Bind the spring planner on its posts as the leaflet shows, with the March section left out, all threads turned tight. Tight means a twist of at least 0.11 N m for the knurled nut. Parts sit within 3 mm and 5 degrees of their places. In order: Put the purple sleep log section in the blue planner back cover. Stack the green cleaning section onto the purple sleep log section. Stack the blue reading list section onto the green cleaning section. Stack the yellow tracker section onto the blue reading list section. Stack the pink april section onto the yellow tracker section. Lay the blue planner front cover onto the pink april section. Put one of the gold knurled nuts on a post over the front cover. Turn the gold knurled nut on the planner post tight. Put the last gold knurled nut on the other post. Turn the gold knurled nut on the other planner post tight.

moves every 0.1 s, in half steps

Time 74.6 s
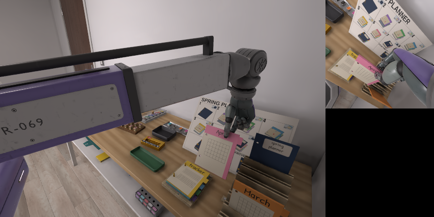C522 R553567355467588465559548565000t515539622i523554621m506554622r492528564l483531556e533513341

R479544533469498531500
R481548533469498531500
R483554529469498531500
R485560528467498530500
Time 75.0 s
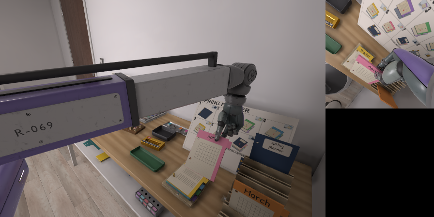C522 R549576361451570448546571553000t515539622i523554621m506554622r492528564l483531556e541522357

R488564522467500530500
R489572518469500528500
R491580514473500527500
R494576511481498520500
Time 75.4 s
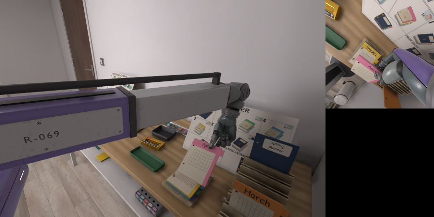C522 R546589364440548436531588537000t515539622i523554621m506554622r492528564l483531556e549539370

R495564507490498512500
R497544500496500504500t501516493m499495497r500501498
R497522497499500501500
R500506497
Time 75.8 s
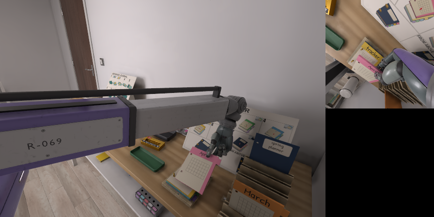C522 R546599365438541433525591532000t515539622i523554621m506554622r492529564l483531556e551550374

hold
hold
R499498499
hold
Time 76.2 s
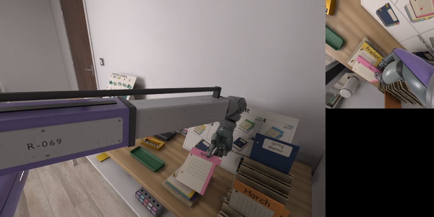C522 R546599365438541433525591532000t515539622i523554621m505554622r492529564l483531556e551550374

hold
R481502503499506499500
R466506507500512497500
R461514508500516497500
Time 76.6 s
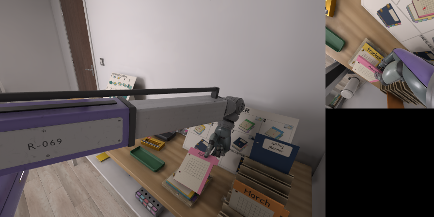C522 R543600366436541435527591531000t515539622i523554621m505554622r492529564l483531556e549551374

R470518506501514499500t501516493m500496498
R481516503500508500500
R492510500
R499506499
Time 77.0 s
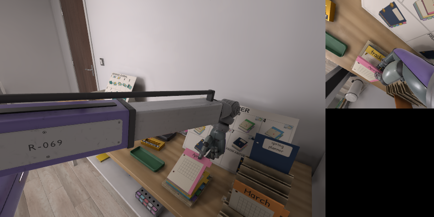C522 R539603367433542439530591529000t514539622i523554621m506554622r492529564l483531556e546553373

R503508500
R505522506
R509534510
R509536510
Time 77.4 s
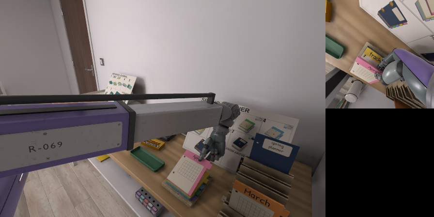C522 R540607368433542439529591529000t514539622i523554621m506555622r492529564l483531556e547557375

R508530506
R506526503
R504522502
R501514501501500499500
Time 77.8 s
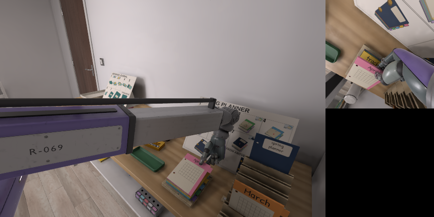C522 R541613370432541439529591529001t514539621i523554621m506555622r492529564l483531556e549562376

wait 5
R500496497
hold
hold
R500498497
hold
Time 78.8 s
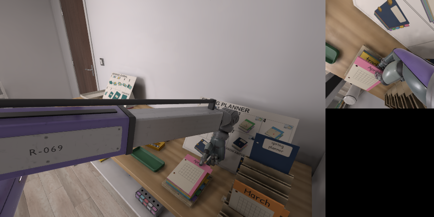C522 R541614370433542439530591530001t514539621i523555621m506555622r492529564l483531556e549563376

hold
R499504499
R499510499499500499500
R499516499
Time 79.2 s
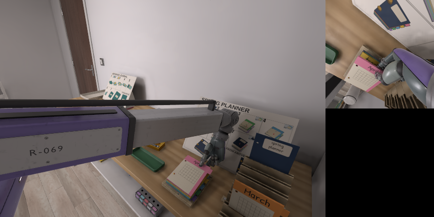C522 R542615370433542439530591529001t514539621i523555621m506555622r492529564l483531556e549564376

R499514499497500497500t501511496i499494498m500495498
Rt500504499i500498500m500498500r500500499
Rt500499500i500499500m500501500r500500499
R499498496501500499500i500501500r499500500
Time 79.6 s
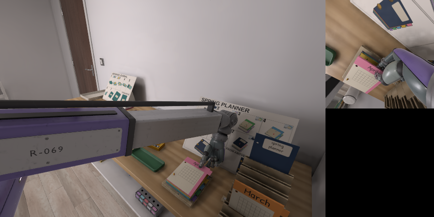C522 R541617370433541438531591528003t514537622i523556621m506556623r493529564l483531556e548565377

Rt500500499m500502499r499500500
Rt500500499i500501500m500502500r500500499
Rt500498500i500503501m500505501r500500499
Rt500498500m500505501
Rt500498500m500506501
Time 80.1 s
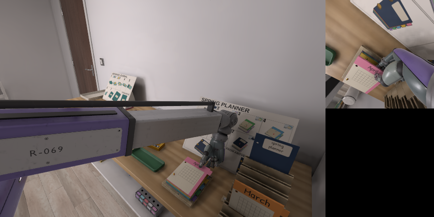C522 R542617370433542438531591528007t514535621i523559622m506557621r492529564l483531556e548565377

Rt500499500
Rm500506502
hold
R499498499m500506502
hold
Rm500506502
hold
Rm500506502
hold
R501500499501500499500t500499500m499508503
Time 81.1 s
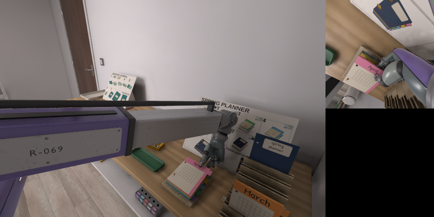C522 R542616370433542438531591528010t514535621i523560622m505559622r492529564l483531556e548565377

R508498500504500496500
R517498504510500493500t501498500i500502500m500510503r500500503l500500504
R522498504515500492500i500503500m501510502l500500505
R528492504515500489500m501510502r499501509l500501510
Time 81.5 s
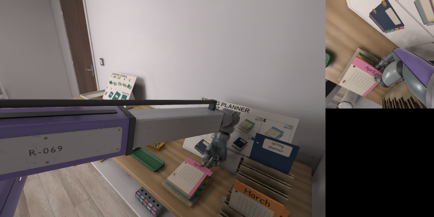C522 R545616371435549441535587534014t514533621i523561623m505563623r492529567l482531560e549563375

R531480507515500489500m501510502l500501506
R528460507512500489500m501506501
R517436501507500493500m501496499r500501503l500500505
R509414495507500493500m500493499r500501503l500500505
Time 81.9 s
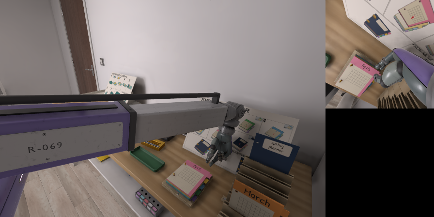C522 R550609372438556445540583539018t515533621i523563623m507568624r492530575l482531567e551556373

R508394490510500491500m500493499r500501503
R509382486515498484500r500501502l500501502
R515380481519498480500l500501502
R521382476524498476500
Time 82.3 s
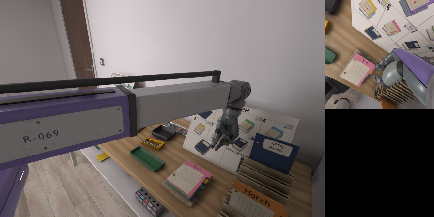C522 R553588370446568451548573548015t515532621i523563623m506563623r492531578l482532570e547535367

R528384472527498473500
R534390466528498472500
R539400462530498470500
R543410458530498470500
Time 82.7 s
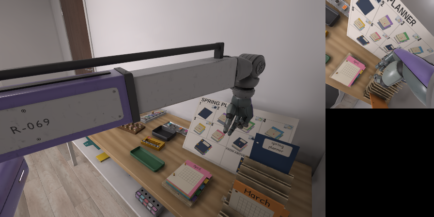C522 R560568365461585465560552561015t515533621i523563623m506563623r492531578l482532570e543515354

R545418457530500470500
R547426454530500470500
R547436454530498470500
R549446453530498470500
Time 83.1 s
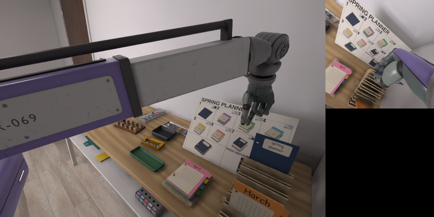C522 R570555357479596482567527569015t515533621i523563623m506563623r492531578l482532570e541504338

R550456451530498470500
R550466451527500470500
R550474454528498469500
R550480454528498469500
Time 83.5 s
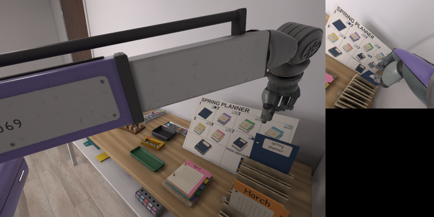C522 R580549350499600500569501573015t515533621i523563623m506563623r492531578l482532570e541503322

R550490451530498470500
R555506450524500476500
R558526450516500485500
R550540460
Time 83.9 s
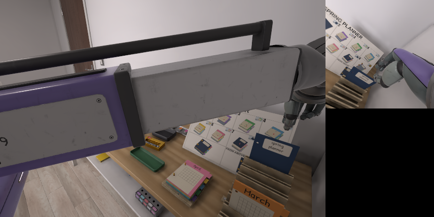C522 R591551341512598514567482572015t515533621i523563623m506563623r492531578l482532570e544509308

R532544476503500497500
R513532488
R502518496
hold
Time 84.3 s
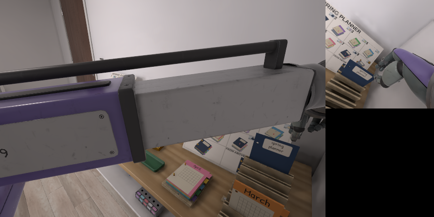C522 R595557339513598515567481572015t515533621i523563623m506563623r492531578l482532570e548515305

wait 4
R497498500
hold
R497498500
hold
hold
R499512501
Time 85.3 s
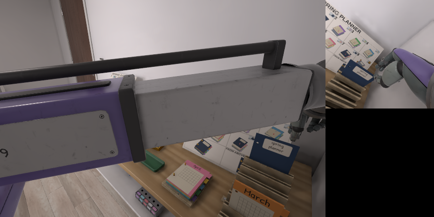C522 R594557339513598514567481571015t515533621i523563623m506563623r492531578l482532570e547516305

R501528504499500499500
R501542504
R501548504
R500540503
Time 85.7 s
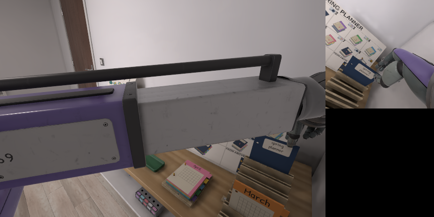C522 R595564340513598514567481572015t515533621i523563623m506563623r492531578l482532570e547521306

R499532501
hold
R497504497
hold
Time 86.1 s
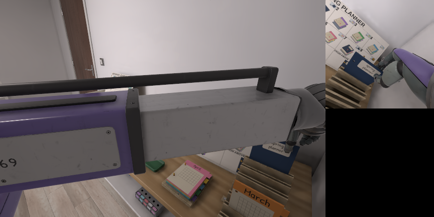C522 R595568340513598514567481572015t515533621i523563623m506563623r492531578l482532570e547525307

Rt500502501i500496499m500496500
R499498499t500504501i500495499m500495500
Rm500495500
Rt500505500i500499500m500494500
